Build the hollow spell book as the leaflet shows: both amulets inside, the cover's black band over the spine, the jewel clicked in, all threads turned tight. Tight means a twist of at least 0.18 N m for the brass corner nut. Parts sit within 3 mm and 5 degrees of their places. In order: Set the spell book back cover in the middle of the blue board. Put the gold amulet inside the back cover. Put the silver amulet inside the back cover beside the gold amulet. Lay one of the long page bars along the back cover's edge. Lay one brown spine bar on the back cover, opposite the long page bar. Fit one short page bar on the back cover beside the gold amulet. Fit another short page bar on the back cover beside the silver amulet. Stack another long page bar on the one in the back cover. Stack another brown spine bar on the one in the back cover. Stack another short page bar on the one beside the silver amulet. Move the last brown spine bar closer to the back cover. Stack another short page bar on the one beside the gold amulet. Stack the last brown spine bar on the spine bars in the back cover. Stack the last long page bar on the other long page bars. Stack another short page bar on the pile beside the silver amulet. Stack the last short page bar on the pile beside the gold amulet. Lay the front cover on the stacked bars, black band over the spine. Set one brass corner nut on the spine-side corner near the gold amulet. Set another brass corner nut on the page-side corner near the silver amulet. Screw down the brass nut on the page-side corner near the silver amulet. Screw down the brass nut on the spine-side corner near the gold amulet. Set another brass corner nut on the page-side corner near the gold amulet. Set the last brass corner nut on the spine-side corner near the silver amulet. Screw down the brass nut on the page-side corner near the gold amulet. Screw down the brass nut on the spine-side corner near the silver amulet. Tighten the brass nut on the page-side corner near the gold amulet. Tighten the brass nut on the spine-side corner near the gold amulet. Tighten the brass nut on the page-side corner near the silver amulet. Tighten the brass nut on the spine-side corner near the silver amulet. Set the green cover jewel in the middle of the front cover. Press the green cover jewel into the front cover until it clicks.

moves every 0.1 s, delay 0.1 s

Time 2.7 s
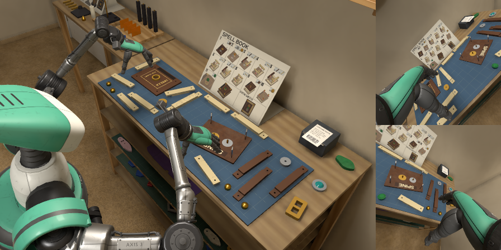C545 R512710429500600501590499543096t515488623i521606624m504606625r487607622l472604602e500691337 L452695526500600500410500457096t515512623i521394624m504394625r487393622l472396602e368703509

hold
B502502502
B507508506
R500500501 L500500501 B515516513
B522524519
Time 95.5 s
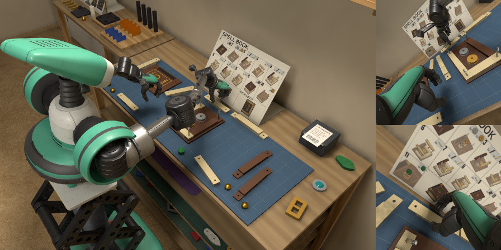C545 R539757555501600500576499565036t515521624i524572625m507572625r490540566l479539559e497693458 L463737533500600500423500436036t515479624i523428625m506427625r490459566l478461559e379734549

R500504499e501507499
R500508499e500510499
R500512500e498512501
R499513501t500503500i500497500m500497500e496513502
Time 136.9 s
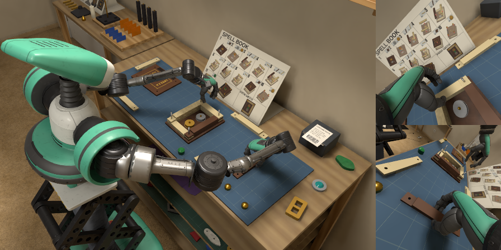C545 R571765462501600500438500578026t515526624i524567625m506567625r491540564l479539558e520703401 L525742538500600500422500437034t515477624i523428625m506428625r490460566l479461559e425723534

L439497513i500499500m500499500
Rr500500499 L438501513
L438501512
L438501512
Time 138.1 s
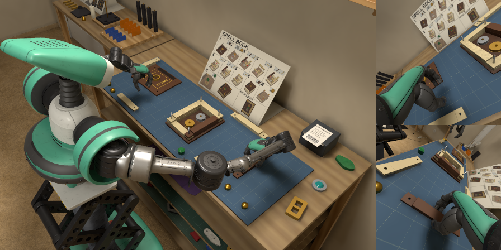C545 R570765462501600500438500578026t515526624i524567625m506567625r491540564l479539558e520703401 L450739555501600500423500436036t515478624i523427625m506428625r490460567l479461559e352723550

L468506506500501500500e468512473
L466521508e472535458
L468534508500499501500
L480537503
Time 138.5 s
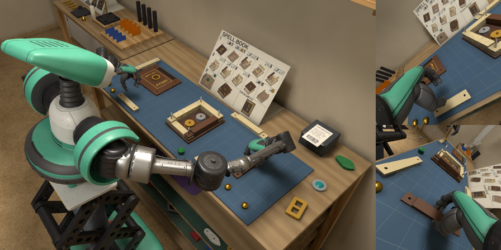C545 R570765462501600500438500578026t515526624i524567625m506567625r491540564l479539558e520703401 L437741557501600499422501437036t515478624i523427625m506428625r490460567l479461559e336725539

L492533499
L499523499
L500513500
L500505500
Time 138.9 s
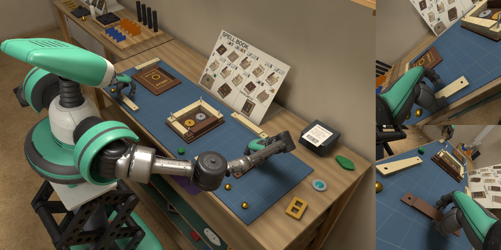C545 R570765462501600500438500578026t515526624i524567625m506567625r491540564l479539558e520703401 L430757558500600499423500436036t515478624i523427625m506428625r490460567l479461559e330731528

hold
L500500500
hold
hold
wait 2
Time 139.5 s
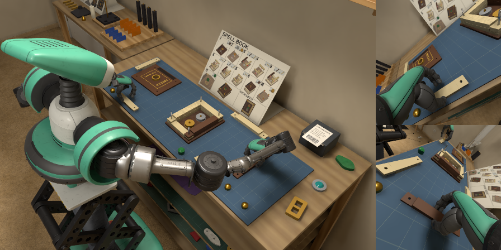C545 R570765462501600500438500578026t515526624i524567625m506567625r491540564l479539558e520703401 L430758558500600499423500436036t515478624i523427625m506428625r490460567l479461559e330731528

L500503500
L499508500501500500500
L499512500
L500514500t500498500i500502500m500503500
L500512499t500493500i500508500m500508500
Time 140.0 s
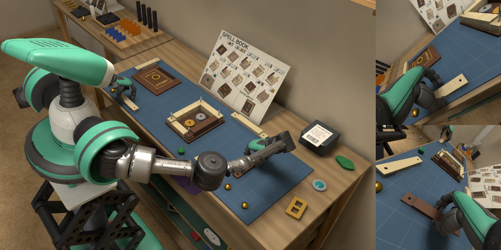C545 R570765462501600500438500578026t515526624i524567625m506567625r491540564l479539558e520703401 L430761558500600500423500436036t515478624i523427625m506428625r490460567l479461559e329732526

L500508500t500499500i501500500m500501500r500500499
Lt500499500i501500500m500500499r500500498l500500499
Lt500498500i500499500m500500499
Li499502500r500499498l500500499
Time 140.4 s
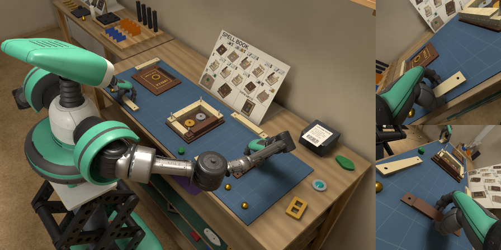C545 R570765462501600500438500578026t515526624i524567625m506567625r491540564l479539558e520703401 L430765558500600500423500436031t515476624i524430625m506431625r490460566l479461559e329732525

Ll500500499
Li500501500
Lr500500499
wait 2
L500492500
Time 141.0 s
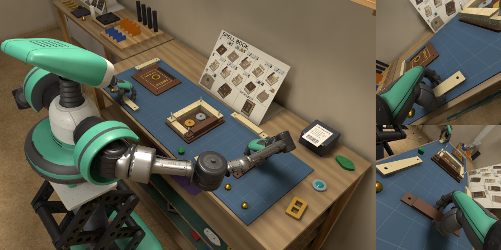C545 R570765462501600500438500578026t515526624i524567625m506567625r491540564l479539558e520703401 L430765558500600500423500436028t515474624i524431625m506431625r490459563l478461558e329732525

L500483500
L500467501
L504455501
L517453495e518479539
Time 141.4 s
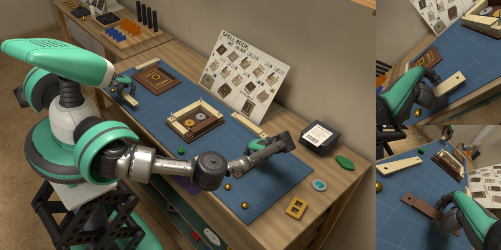C545 R570765462501600500438500578026t515526624i524567625m506567625r491540564l479539558e520703401 L430755559500600500423501436028t515474624i524431625m506431625r490459563l478461558e330731528

L529460486
L534476479
L534492475e541503525
L536499471e553528512
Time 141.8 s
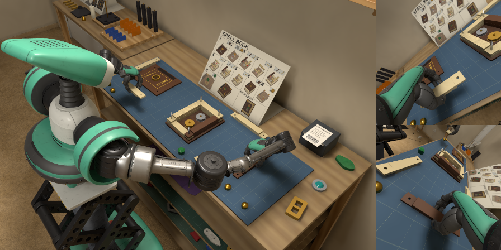C545 R570765462501600500438500578026t515526624i524567625m506567625r491540564l479539558e520703401 L440741553500600501423500436028t515474624i524431625m506431625r490459563l478461558e341720545

L543499464499501499500e564530509
L547499461e570524505
L549499460500502500500
L549500460
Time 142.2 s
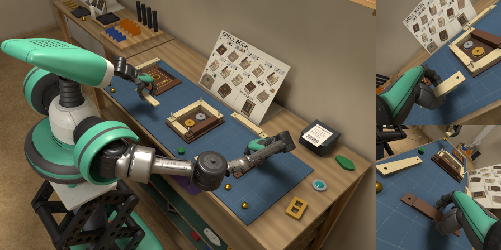C545 R570765462501600500438501578026t515526624i524567625m506567625r491540564l479539558e520703401 L457741539500600500423500436028t515474624i524431625m506431625r490459563l478461558e367732549

L549500461
L548499462
L547499464500501499500
L544502466
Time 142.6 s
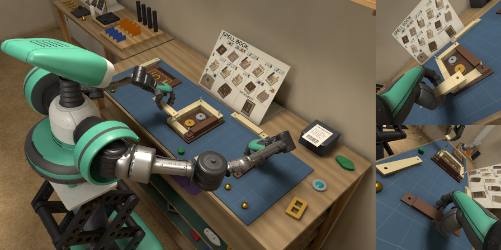C545 R571765462501600500438500578026t515526624i524567625m506567625r491540564l479539558e520703401 L481741520499600500422499438028t515474624i524431625m506431625r490459563l478461558e396736544

L535506473
L524511481
L512513491
L503511498
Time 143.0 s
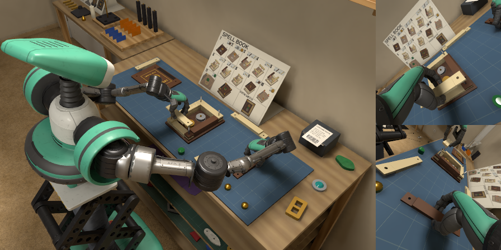C545 R571765462501600500438500578026t515526624i524567625m506567625r491540564l479539558e520703401 L495744510499600500421500438028t515474624i524431625m506431625r490459563l478461558e411736536

L500506501
hold
hold
hold
L499500500
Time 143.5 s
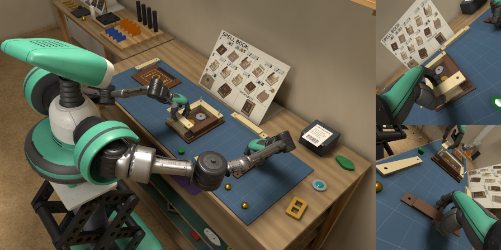C545 R570765462501600500438500578026t515526624i524567625m506567625r491540564l479539558e520703401 L495747510500600500422500438028t515474624i524431625m506431625r490459563l478461558e411737535

hold
hold
Lm500501501
L500501500
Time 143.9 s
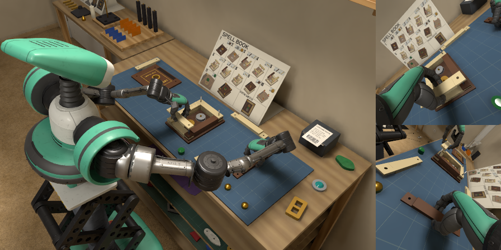C545 R570765462501600500438500578026t515526624i524567625m506567625r491540564l479539558e520703401 L495747510500600500422500438028t515474624i524431625m506431625r490459563l478461558e411737535

L500502501m500501500
L499504501t500498500i500501500
L499503500
L499501499m500501500
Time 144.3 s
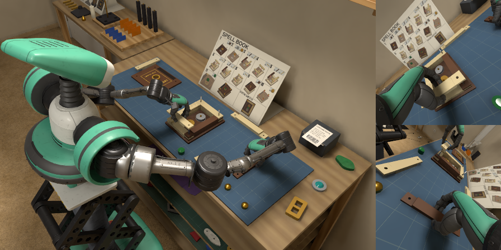C545 R570765462501600500438500578026t515526624i524567625m506567625r491540564l479539558e520703401 L495748510500600500422500438027t515474624i524431625m506432625r490459563l478461558e410738535

L500500499i500501500m500502500
hold
L501501500i500502500
L501501501
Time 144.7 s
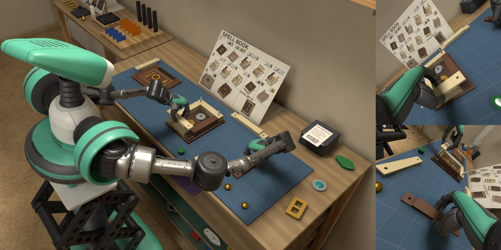C545 R570765462501600500438500578026t515526624i524567625m506567625r491540564l479539558e520703401 L495748510500600500422500438027t515474625i524432626m506432625r490459563l478461558e410738535

Le499498503
L499500501t500498499
L499500500
L498501499
